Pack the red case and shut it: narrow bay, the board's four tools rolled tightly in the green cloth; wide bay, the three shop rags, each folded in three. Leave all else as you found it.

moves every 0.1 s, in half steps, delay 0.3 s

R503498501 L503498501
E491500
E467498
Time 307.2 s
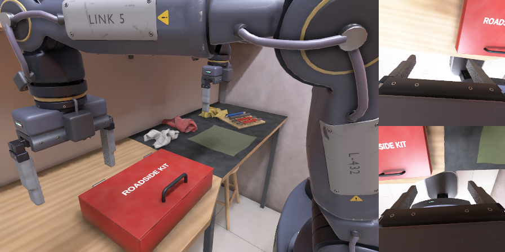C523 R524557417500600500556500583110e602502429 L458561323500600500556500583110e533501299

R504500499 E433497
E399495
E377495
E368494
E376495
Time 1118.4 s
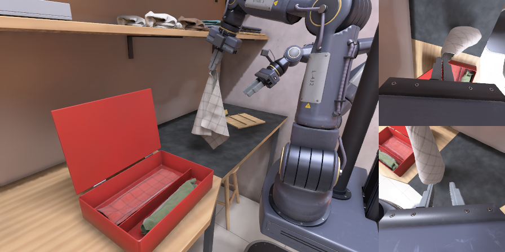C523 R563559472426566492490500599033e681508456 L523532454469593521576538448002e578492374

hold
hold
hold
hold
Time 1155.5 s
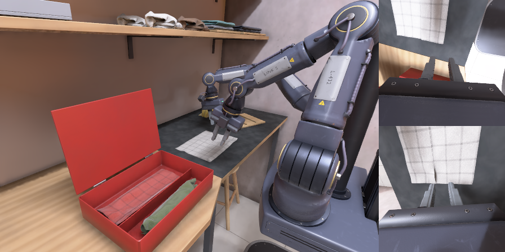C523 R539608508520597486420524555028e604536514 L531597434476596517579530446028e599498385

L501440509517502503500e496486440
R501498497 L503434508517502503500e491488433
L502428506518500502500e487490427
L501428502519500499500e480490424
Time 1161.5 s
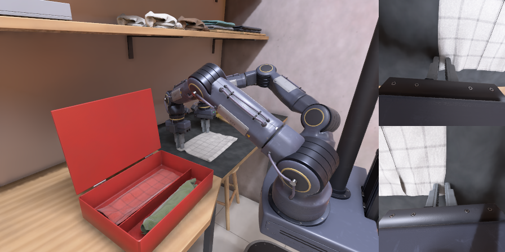C523 R528623516510599493418513556013e598545515 L495623469511599493582487444013e516535406

R505498497500500500495 L504498495
R507500496 L506498494
L507500496
R504498495
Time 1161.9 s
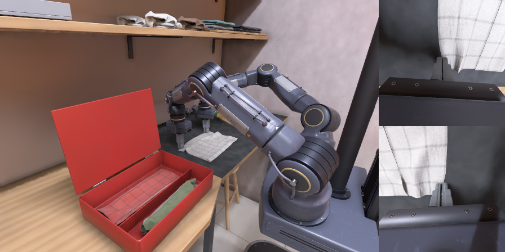C523 R528623515510599493418512556002e598544515 L496623469511599493582487444000e517535405

hold
hold
hold
hold
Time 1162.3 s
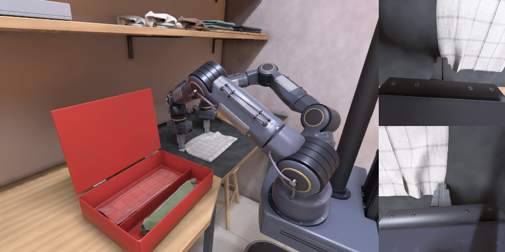C523 R529623515510599493418512556000e599544515 L496623468511599493582487444000e517534405

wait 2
R500494500502500503510 L499494498502500503507
R497488502503500505513 L497488499504500507512
R495488503504500507500 L496488501504500507500
R494492502503500505521 L494492502503500505517
R495494503504500502500 L493494504503500505500
R493494504504500502517 L493494504503500505509
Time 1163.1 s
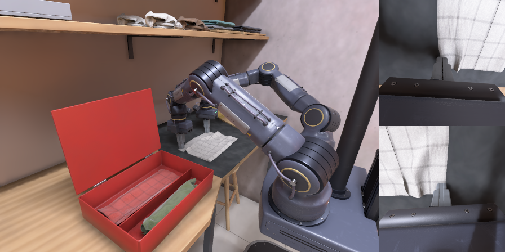C523 R529622515508599494418510556000e600543515 L496622468509599494582490444004e517533404

R493494504503500505500 L494496502
R494496502 L494496502502500503500
hold
R499498498
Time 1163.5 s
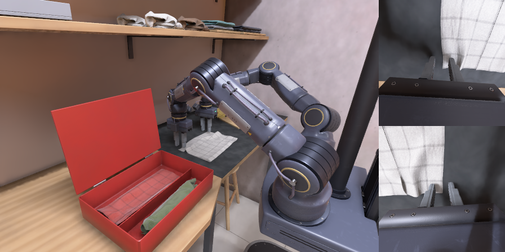C523 R528621516506600497418507556030e600542515 L495621469505600497582494444030e518531404

hold
hold
R506500494501500502497 L506500494500500500497
R510502491 L512502489
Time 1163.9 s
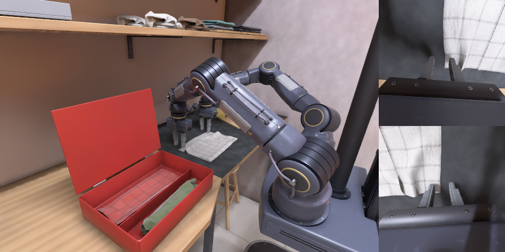C523 R527621517504600497418505556030e600542515 L494621470504600498582496443030e518531404

R513502491 L515502487
R512504492 L515504490
R508506494 L510506493
R505506497 L505506497
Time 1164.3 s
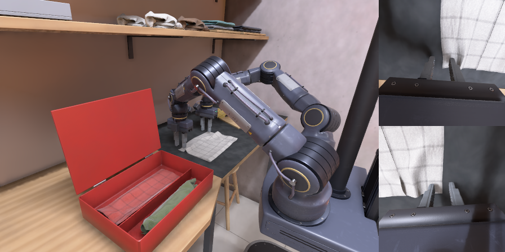C523 R528621516503600498417504556027e601541515 L495621469504600498582496444028e518530403

R501508497 L501508497
R501508497500500500497 L501508497500500500497
L502506496
R503500498500500500497 L505500497500500500497
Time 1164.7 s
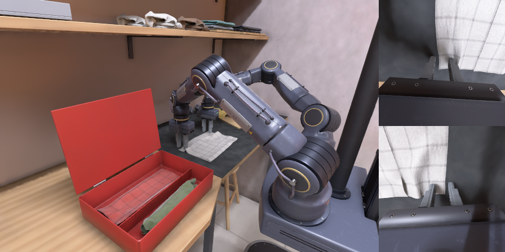C523 R529623515503600498418504556027e602541515 L497623468504600498582496443027e518529403

hold
R504500495500500500497 L503502498500500500497
L504500495
R504500495500500500497 L504500495502500499497
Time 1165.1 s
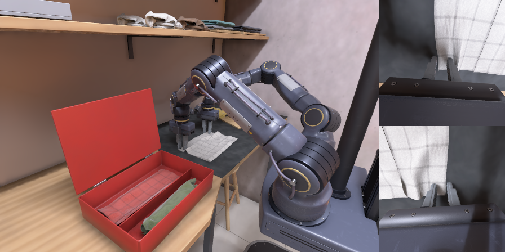C523 R529623515503600497418504556021e602541516 L497623468504600497582495443021e518530403

R505500497 L505502497
R505500497500500500497 L505502497500500500497
R505500497
R506502494500500500496 L507502496500500500495
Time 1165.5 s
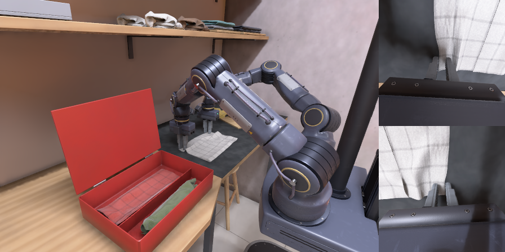C523 R530623514503600497418504556016e603541516 L497623467504600498582495443016e518529402

R506502494 L507502493
R508502494500500500497 L508504494500500500497
R508502494 L508504494
R508504494 L511506495
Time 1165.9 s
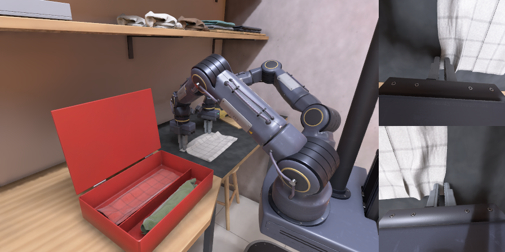C523 R530623514503600498418504557010e603541516 L498623467504600498583496444009e518529402

R508504494 L511506495
R510504493 L509504496
L508502497500500500495
hold
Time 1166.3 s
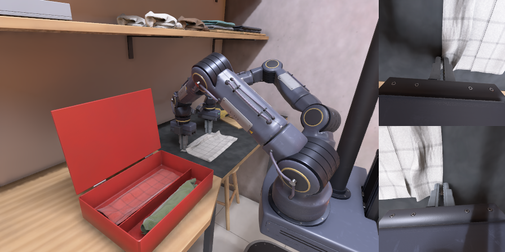C523 R531623514503600498418503556007e604540516 L498623466503600498583496444005e519528401

hold
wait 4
R502498499499500496500 L500496500499502498500
R497492502 L497490502498502497500
R492490506498500497500e488514501 L490488507499500496500
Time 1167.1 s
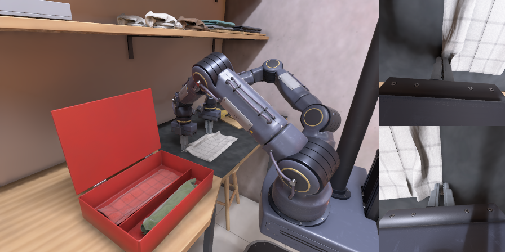C523 R531623513502600498418503556007e604539516 L499623466503600498583496444001e519527401

R488488508499500498495e487516502 L487488509
R487488509499500498500e486512500 L486490507499500498500
R486488507499500498500 L487488509499500498500
R491494504
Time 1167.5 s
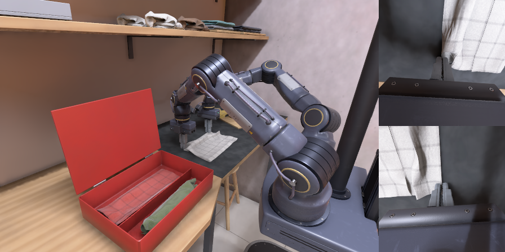C523 R530622514505600497418506556004e603541515 L498622467505600497582494444001e519529402

hold
L501498497
hold
hold
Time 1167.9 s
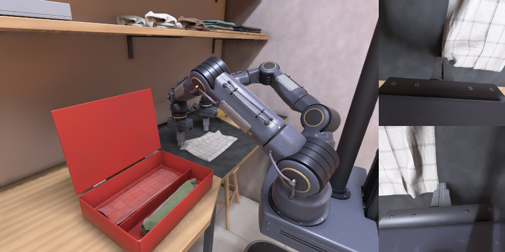C523 R528620516506600496418507556000e600542515 L496620469506600496582493444001e518531403

hold
R501492497499500498510 L496490498499500498500
R498486497499500498513 L492482498497500495500
R497484495499500498500 L495476496
R498484497499500498520 L502476492
R498484497498500497500 L510472491
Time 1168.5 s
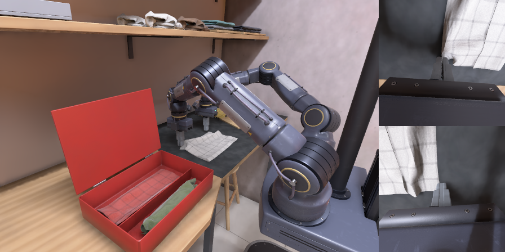C523 R528619516507600495418508556000e600542515 L495619469507600496582492444001e518531403

R498484497498500497508 L513472491
R498486497 L515474490
R498484497499500498506 L517476486501500502500
R498484497 L520478487503500505500
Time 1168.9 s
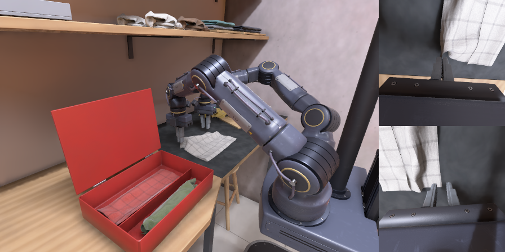C523 R527616515508599494418510556026e599542514 L495614468508600495582490444001e518529402

R498484497498500497507 L522480485504500507500
R499484498 L520482484503500505500
R498486497498500497500 L519482485503500505500
R499490498 L512488492
